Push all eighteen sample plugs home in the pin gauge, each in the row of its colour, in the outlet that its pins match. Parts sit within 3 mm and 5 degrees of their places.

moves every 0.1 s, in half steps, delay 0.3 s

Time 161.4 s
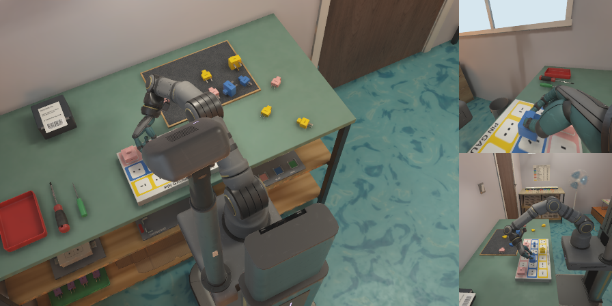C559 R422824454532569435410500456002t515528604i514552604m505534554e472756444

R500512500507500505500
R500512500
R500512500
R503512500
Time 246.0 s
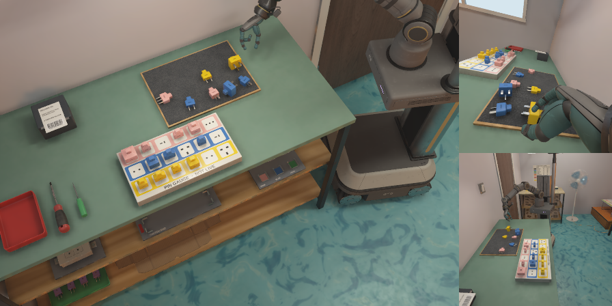C559 R505824568507585447401500487016t512519604i513559605m505536562e598758580

B526449546
B523454541
B520460536
B517466530
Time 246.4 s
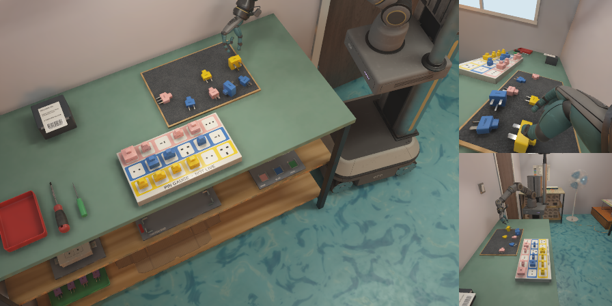C559 R489824565515585449404500472016t512519604i513559605m505536562e580758591

B514473524
B510480517
B505488511
hold
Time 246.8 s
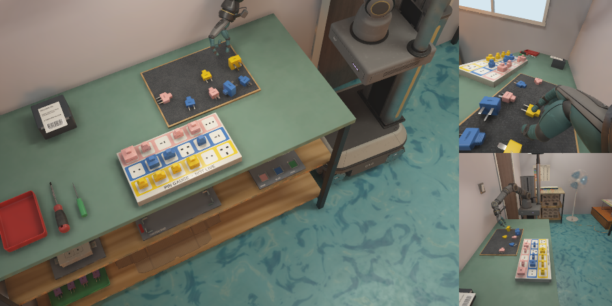C559 R480824562520585451408500462016t512519604i513559605m505536562e567758597

hold
hold
hold
hold
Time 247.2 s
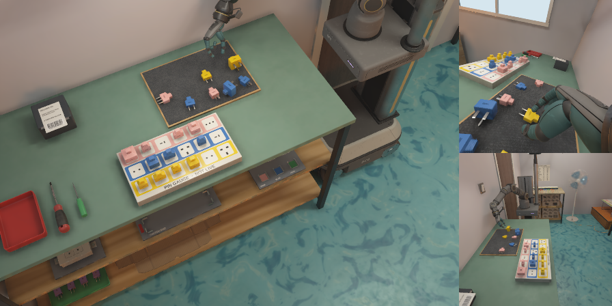C559 R476824561522585452409500459016t512519604i513559605m505536562e562758599

B502500501
B511500503
B522499506
B527499508
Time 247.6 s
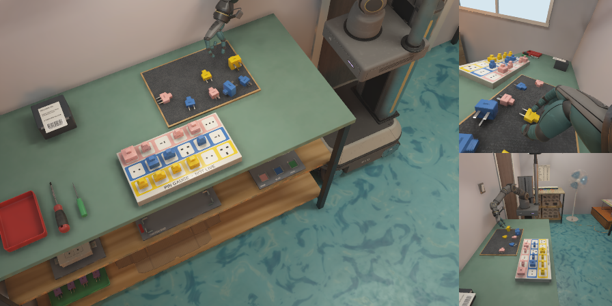C559 R477824561522585452409500459016t512519604i513559605m505536562e562758599

B520499506
hold
hold
hold
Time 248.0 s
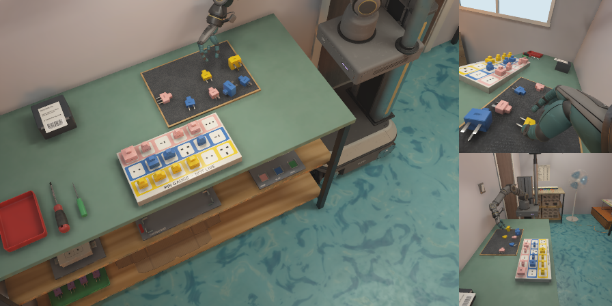C559 R470825555523585452410500457016t512519604i513559605m505536562e556758596

hold
R497502500
R494512503
R486526505500498500500
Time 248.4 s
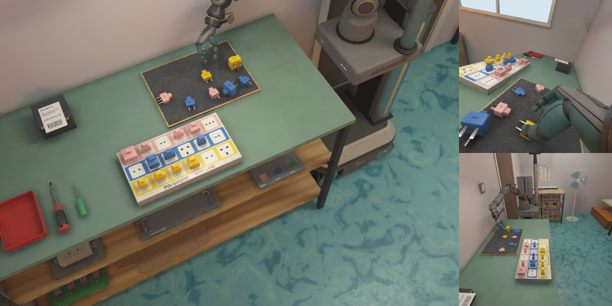C559 R469824554523585452410500457016t512519604i513559605m505536562e554758594

R476546509
R467558511500496500500
R464564511
R468564510
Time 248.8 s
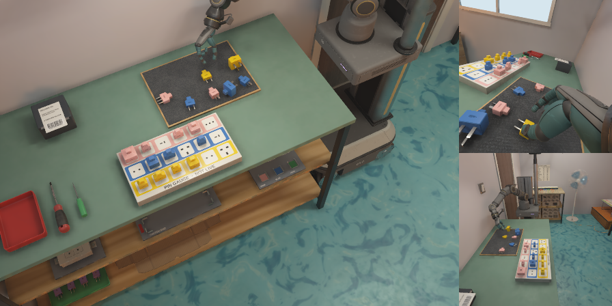C559 R467828555523585452410500456016t512519604i513559605m505536562e552762595

R480560505
R490556504
R496544501
R499530501
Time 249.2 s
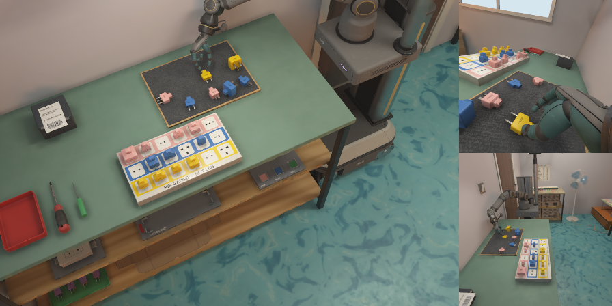C559 R463837556524585453411500455016t512519604i513559605m505536562e548771595

R500516500
hold
hold
hold
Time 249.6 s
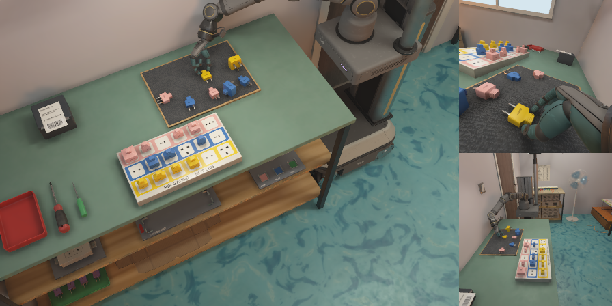C559 R462844557524585453411500455016t512519604i513559605m505536562e546778595

R500500500
hold
Rt501505500i500497500
R501502501
Ri499496500
Rt500504500i500497500
Ri500496500
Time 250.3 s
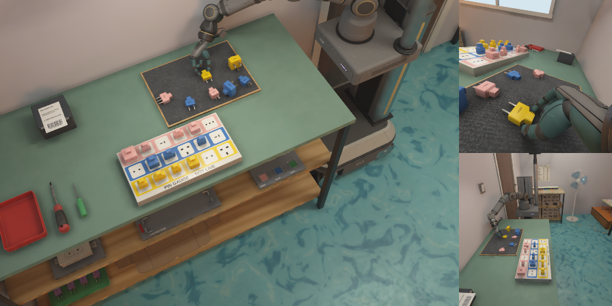C559 R462844557524585453411500455014t513521604i513558605m505536562e546778595

Rt499504500i500496500
Rt499504500i500496500
Rt499501500i500501500
R499496499t500512496i502489496m500500499
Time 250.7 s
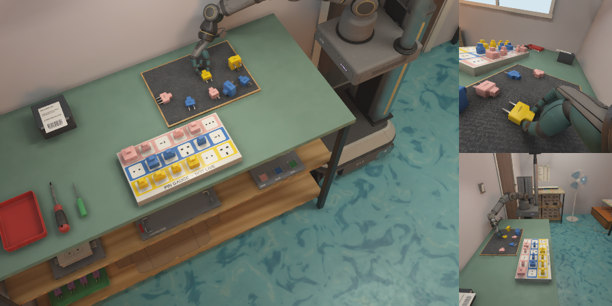C559 R462844557524585453411500455009t514524604i513555605m505536562e546778595

R499484499t502524490i504477490m500500497
R499464499t503527488i505474488
R500438500t502518493i503481492m500500497
R502420496501498501500t501512496i500487495m500500497
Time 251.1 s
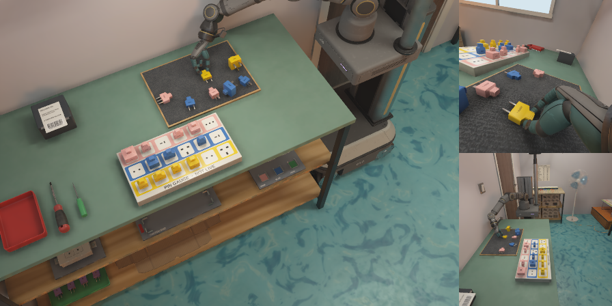C559 R462844557524585453411500455005t513527604i513553605m505536561e546778595

R503410489504496504500
R507412469513490515500t502512496i499486495m500500497
R517424441527484530500i502487496
R524440411540476547500t502515495i502485495m500500498
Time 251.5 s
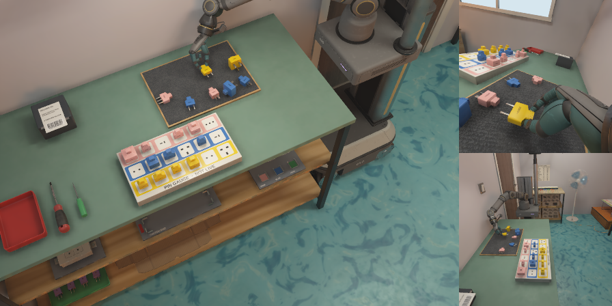C559 R462833556523585453411500455005t513527604i513552605m505536557e548771595

R533452384551470559500t502513496i502487496m500500498
R538458369558466567500
R541462363562464571500m500501498
R542466362563464572500t502516494i503484494
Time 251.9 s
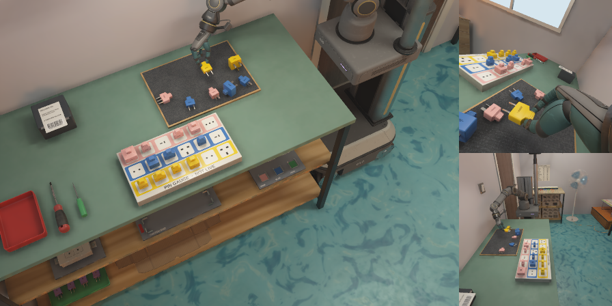C559 R464823545508596472417491444005t513527604i513552605m506537554e554759587

R541472363563464572500t501515495i502485495m500501499
R539478365560464572500t501516494i503484494
R539482367559464571500t502519492i504481492
R539486370557466569500t502522491i504478490
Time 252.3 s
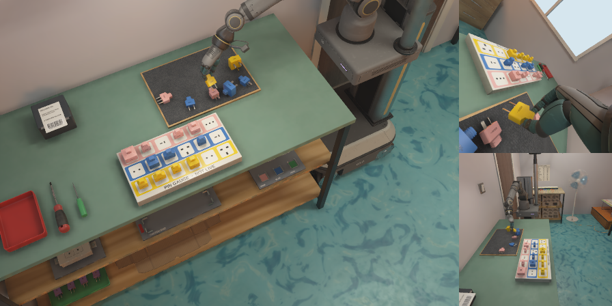C559 R469818527477597500433485427005t514527604i513552605m506537553e562751577

R537490377558466567500t502525489i503475488
R532492390551472559500t504527487i502472485
R524492416539478546500t505529486i503471484
R517494444525486531500
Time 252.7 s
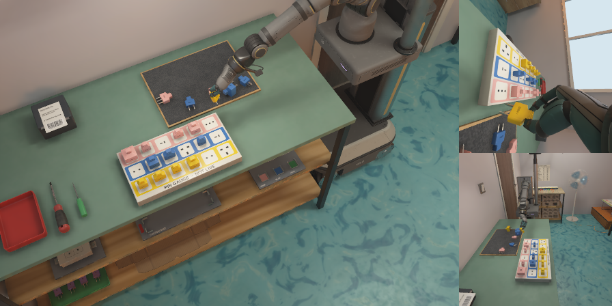C559 R474815507441578521455490412005t513528604i516552605m506538552e574751559

Rt504526488i505474487
Rt503519492i503481492
Rt502512496i501487496
R499500501t502512496
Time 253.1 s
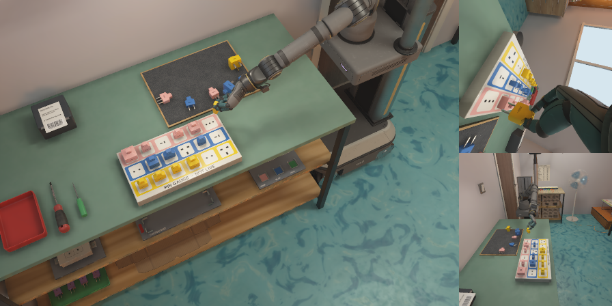C559 R477814493421555527467500405004t513528604i514552605m506538552e586760543

Ri500486495
Ri502486495m499496501
hold
hold
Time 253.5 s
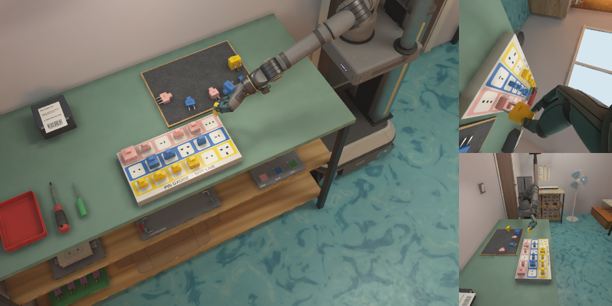C559 R478814492420553527468500405005t514527604i513553605m506538552e587762541

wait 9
R501498501
hold
hold
hold
hold
